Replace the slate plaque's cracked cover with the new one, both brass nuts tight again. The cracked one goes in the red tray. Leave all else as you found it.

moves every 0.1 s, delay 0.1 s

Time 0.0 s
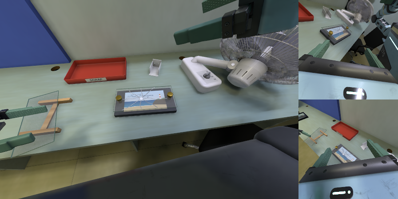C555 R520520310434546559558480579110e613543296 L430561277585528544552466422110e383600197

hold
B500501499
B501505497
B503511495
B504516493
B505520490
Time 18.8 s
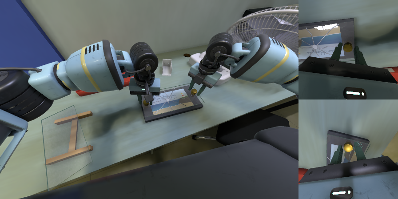C555 R556597330500600500551500414036e620551290 L496597314500600500403500525036e425545284

R500500500500535501484 L500500500501536499484
R500500500500507500500 L500500500500507500500
R500500500500478499500 L500500500500478500500
R500500500500458500500e500496501 L500500500500458500500e500498500
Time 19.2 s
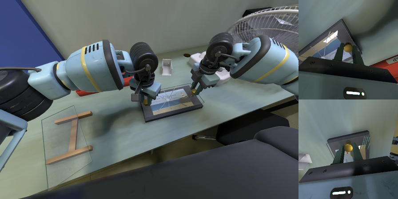C555 R556597330500600500539500408026e620552289 L496597314500600500408500539026e425545284

R500500500500448500500 L500500500500447501500
R500500500500444500492 L499500500499443501492
R500500499500443500500 L499500500499443500500
R500500499500443499500 L499500500499443501500
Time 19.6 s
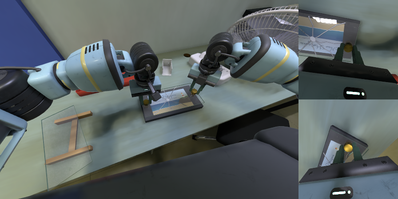C555 R556597330499600500589500455025e620551289 L496597314500600500405500469025e425545284

R500500499500443499500e501497500 L499500500500443501500
R501500499500443500500 L499500500500443501500
R501500499500443499500 L499500500499443501500
R501500499500443499500 L499500500499443501500
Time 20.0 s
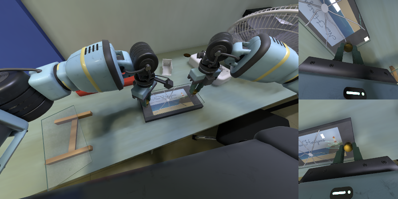C555 R556597330500600500589500547025e620550290 L496597314501600500470500405025e425546283

R501500499500443499500e501496500 L498500500499443501500
R502500500500442499500 L498500500499442501500
R502500500500441499500 L498500500499441501500
R502500500501440500500 L499500499499440501500
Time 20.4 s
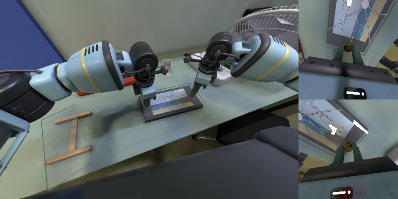C555 R555597330500600500533500595025e620549290 L496597314501600501543500410025e425547283

R502500500501440500500 L499500499498440501500
R502500501501441499500e500498500 L499500499498441501500
R502500501501442499500 L499500499499441500500
R502500501501443499500 L499500499499443500500
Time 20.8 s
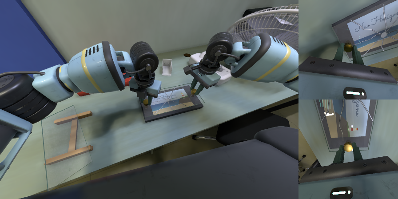C555 R555597330500600500447500585025e620549290 L496597315500600501597500476025e425548283

R502500501501443500500e500497500 L499500499499443500500
R502500502501443500500 L499500499499443501500
R501500502501443500500 L499500499499443501500
R501500502501446500500 L499500499498445500500
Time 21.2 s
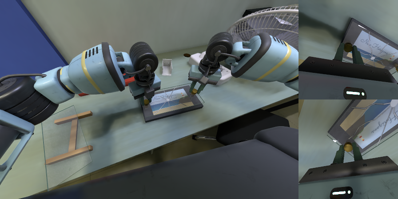C555 R556597330500600499401500517025e621548290 L496597315500600501582499557025e425550283

R501500502501453500500 L499500499498453500500
R501500502501465500500e500498500 L500500499499465501500
R501500502501481500500 L500500499499481501500
hold
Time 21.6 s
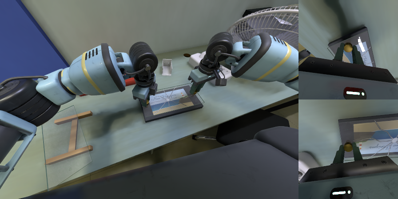C555 R556597330500600499411500455025e621548290 L496597315500600501533499594025e425552283

hold
R500500500500500500500
hold
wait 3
R500500501501516500511 L500500500500515500511
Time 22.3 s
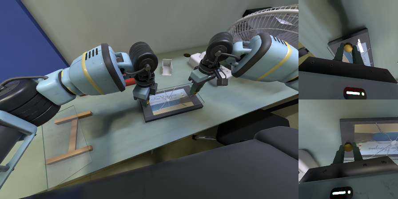C555 R556597330500600499411500454025e621548290 L496597314500600501532499595025e425552283

R501500502501532500500 L500500500500531500500
R501500501500545500500 L500500500500544500500
R500501500500552500500 L500500500500552500500
R499501500500556500500 L500500500500556500500
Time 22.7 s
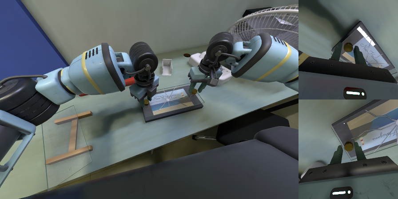C555 R556597330500600500400500504036e621549290 L496597314500600500574500567036e425551283

R500500500500557500500e500499500 L500500500501557500500
R500500500500557501500 L500500500501557499500
R500500500500557501500 L500500500500557499500
R500500500500557500500 L500500500500557500500
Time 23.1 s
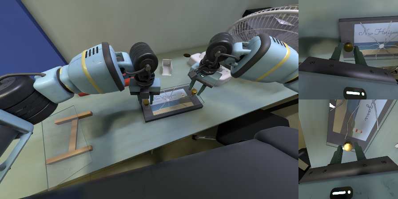C555 R556598330500600500445500584036e621550290 L496597314500600500598500479036e425549283

R500500500500557500500e499499501 L500500500501557500500
R500500500500557500500 L500500500501557499500
R500500500500557500500 L500499500500557499500
R500500500500558500500 L500499500500558500500
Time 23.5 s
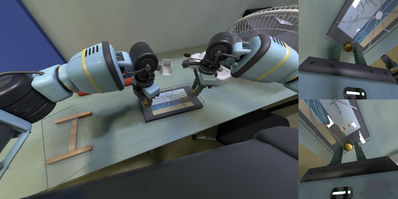C555 R556597330500600500527500596036e620550290 L496597314500600500549500413036e425548283

R500500500500559500500 L500500500501559500500
R500500500500560501500e500499500 L500501500501559499500
R500500500500560501500 L500500500500559499500
R500500500500559500500 L500500500500559500500
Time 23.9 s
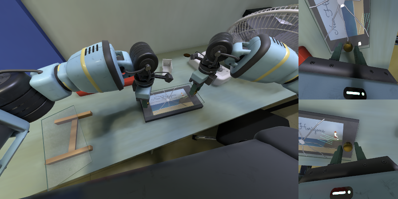C555 R556597330500600500587500550036e620550290 L496597314500600500474500403036e425547283

R500500500500558500500 L500500500500558500500
R500500500499557500500 L500500500500557499500
R500500500499556500500e500499500 L500500500500557499500
R500500500500557500500 L500500500501557499500
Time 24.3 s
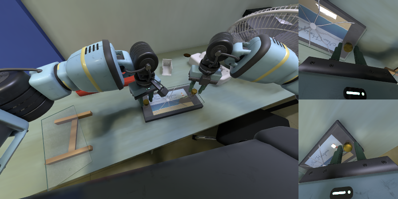C555 R556597330500600499590500457036e620551290 L496597314500600500406500467036e425546284

R500500500500557500500 L500500500501557499500
R500500500500555500500 L500500500501555500500
R500500500500547500500 L500500500500546500500
R500500500500531500484 L500500500500531500484
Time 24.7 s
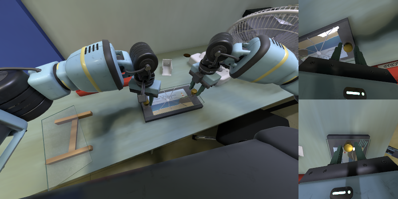C555 R556597330500600500533500406036e620552289 L496597314500600500410500543036e425545284

R500500500500500500500e501497500 L500500500500501500500
R500500500500473500500e501496500 L500500500500473500500
R500500500500455500500 L500500500500455500500
R500500500500446500500 L500500500499446501500
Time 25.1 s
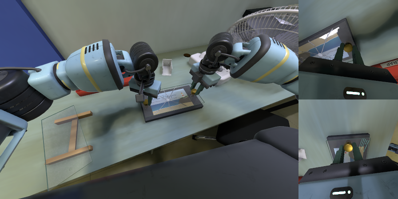C555 R556597330500600500558500418026e620551290 L496597314500600500402500518025e425545284

R500500500500442500492 L500500500499442501492
R500500500500441500500 L500500500500441501500
R501500499500442500500e501496500 L499500500500441501500e499498500
R501500499501442500500 L499500500499442501500
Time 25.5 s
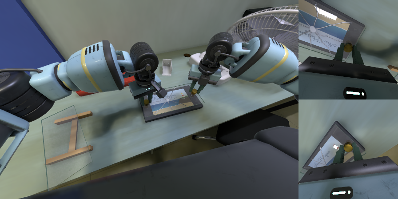C555 R556597330500600500600500491026e620551290 L496597314500600500423500436025e425546284

R501500499501443500500 L499500500499443501500
R501500499500443500500 L499500500499443501500
R501500499500442499500 L499500500499442501500
R502500500500443499500e499496501 L499500500499443501500
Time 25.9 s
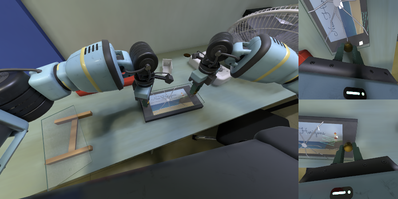C555 R556597330499600500572500569026e620551290 L496597314501600500498500400025e425546283

R502500500500442499500 L499500500499442501500
R502500500500441499500 L499500500499441501500
R502500500500440499500 L499500499498440501500
R502500500501440499500 L499500499498440501500
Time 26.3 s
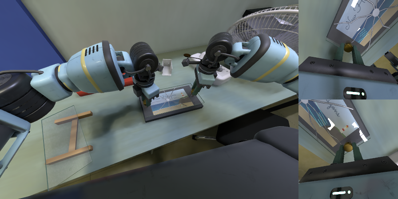C555 R555597330500600499504501600026e620550290 L496597315500600501567500426025e425547283

R502499501501441499500e501496500 L499499499499440500500
R502499501501440499500 L499499499499440500500
R502499501501441500500 L499499499499441501500
R502498501501442500500 L499498499499442501500
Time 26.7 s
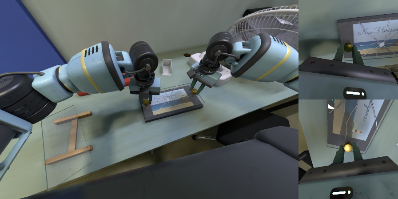C555 R556597330500600499418500558026e621549290 L496596314500600501599500516025e425549283

R502498501501443500500e500496500 L500498499499443500500
R501497501501443500500 L500498499499443500500
R501497501501449500500 L500497499499448501500
R501497501501458500500 L500497499499457501500
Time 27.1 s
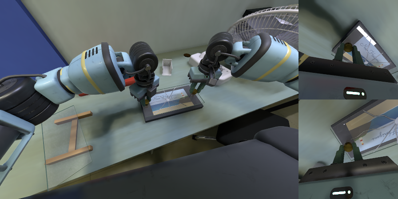C555 R556597330500600499402500480026e621549290 L496597314500600501555499583025e425551283

R501496501501471500500 L500497500499471500500
R501496501501487500500
hold
L499497499500500500500
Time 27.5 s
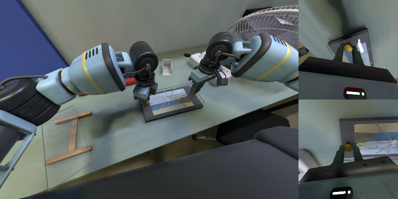C555 R556597330500600499411500455026e621549289 L496597314500600500532500595025e425551283

hold
R500500499500500500500 L500500499
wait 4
R500500500 L500500500
hold
hold
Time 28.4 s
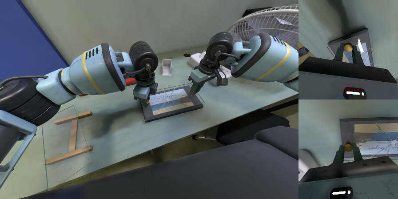C555 R556597330500600499411500455026e621549290 L496597315500600500532500595025e425551283

hold
R500498500501516500511 L500498499500515500511
R500497501501532500500 L500497499500531500500
R500497501500544500500 L499497499500544500500
R500500500500552500500 L499500500501552500500
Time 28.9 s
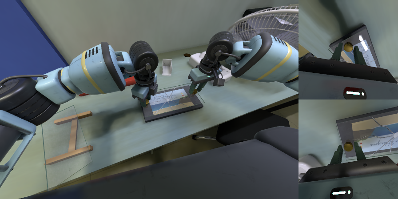C555 R556596330500600500401500484037e620549290 L496596314500600500559500581036e425550283

R500501500500558500500 L500501501501557500500
R501500500500559501500e501499499 L500500500500559500500
R500500500500560501500 L500500500500560499500
R500500500500560500500 L500500500500560499500
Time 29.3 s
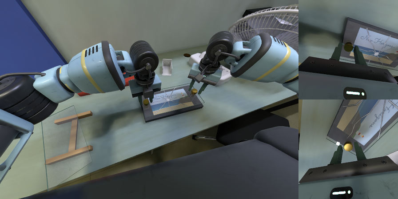C555 R556596330500600500423500564037e621550290 L496596314500600500600500509036e425549283

R500500500500560500500 L500500500501560499500
R500500500500561500500e500499500 L501500500501561499500
R500501500500560500500 L500500500500560500500
R500500500500559500500 L500500500500560500500
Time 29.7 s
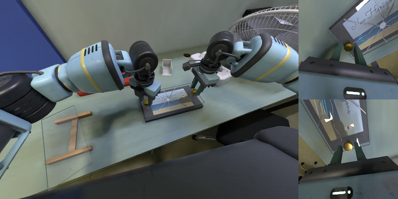C555 R556597330500600500491500600037e620550290 L496596314500600500577500436036e425548283

R500501500500560500500 L500501500501560499500
R500500500500560500500 L500501500501560499500
R500500500500560501500e500499500 L500500500500559500500
R500500500500560501500 L500500500500560500500
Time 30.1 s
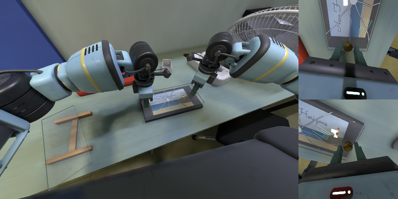C555 R556597330500600500579500561037e620551290 L496597314500600500487500401036e425546284

R500500500500560500500 L500500500500560499500
R500500500500560500500 L500500500500560499500
R500501500500560500500 L500500500501560499500
R500501500499560500500e500500500 L500500500501560499500
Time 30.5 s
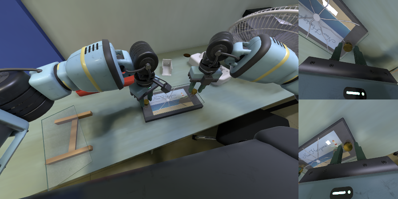C555 R556597330500600500597500477037e620552289 L496597314500600500415500447036e425546284

R500500500500560500500 L500500500501560500500
R500500500500559500500 L500501500500559500500
R500501500500551500500 L500501500500551500500
R500500500500538500484 L500500500500538500484
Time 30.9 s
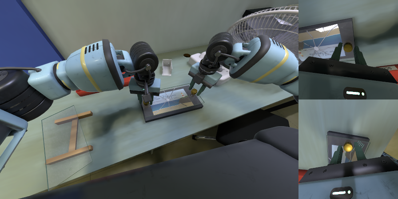C555 R556597330500600500545500411037e620553290 L496597314500600500405500531036e425545284

R500500500500510500500 L500500500500510500500
R500500500500481500500 L500500500500481500500
R500500500500458500500e500495501 L500500500500458500500
R500500500500446500500 L500500500500446500500
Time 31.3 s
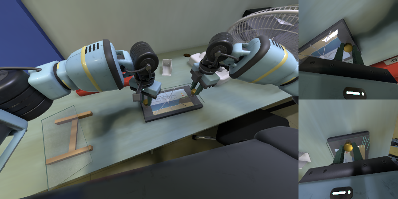C555 R556597330500600500537500407026e620553290 L496597314500600500408500540025e425545284

R500500500500441500492 L500500500499441500493
R500500500500440500500 L499500500499440501500
R501500500500441500500 L499500500499441501500e500498500
R501500500500442500500 L499500500500442501500
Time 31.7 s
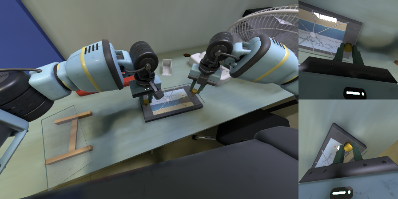C555 R556597330500600500594500466025e620552290 L496597314500600500409500458025e425546284

R501500500501443500500 L499500500499443501500
R501500500501444500500e501496500 L498500500499444501500
R501500500500443499500 L498500500499443501500
R501500500500443499500 L498500500499442501500
